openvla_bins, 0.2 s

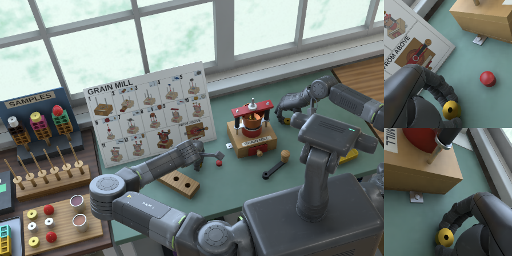R 355 -27 1779, 7 64 77, -93 -23 27, 21, tips 15 27 124, 24 63 126, 6 64 125, -9 40 58, -21 41 53. L 22 124 1682, 7 64 77, -11 77 -63, 22, tips 15 -26 124, 25 -62 126, 6 -63 125, -10 -40 59, -21 -40 53. Base. Camera 1387, -7 -64 -77

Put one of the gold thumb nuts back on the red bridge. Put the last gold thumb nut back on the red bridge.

128 128 128 128 128 128 18 128 128 128 128 128 128 128 128 128 127 129 128 128 129 127 128 128 128 128 128 128 18 128 128 128 128 128 128 128 128 128 128 128 128 128 127 127 128 128 128
